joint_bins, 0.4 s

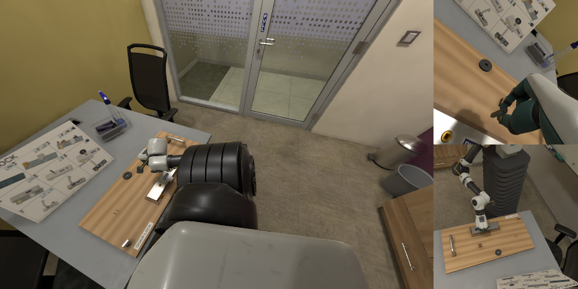R joints -16 40 106 17 -55 33, 384 -441 125, 0 -4 -100, 96 -28 1, 0, tips 15 37 124, 16 55 125, 6 45 63, -10 42 56, -22 42 51. Torso joints 448. Base. Head -83 51. Camera -1 -81 796, 7 -63 -78, -99 -12 0

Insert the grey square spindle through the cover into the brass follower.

108 93 151 85 118 132 0 128 128 128 128 128 128 128 128 128 128 128 128 128 128 128 128 128 128 128 128 128
